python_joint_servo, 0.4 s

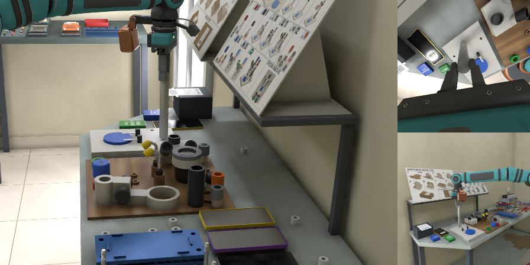R joints -16 13 79 0 88 -124, 762 202 206, 0 0 -100, -63 -77 1, 24. Camera 51 -1216 637, 47 81 -35, 87 -49 4
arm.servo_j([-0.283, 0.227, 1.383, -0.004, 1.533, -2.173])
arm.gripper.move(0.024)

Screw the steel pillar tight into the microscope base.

arm.servo_j([-0.281, 0.228, 1.382, 0.001, 1.535, -1.206])
arm.gripper.move(0.016)
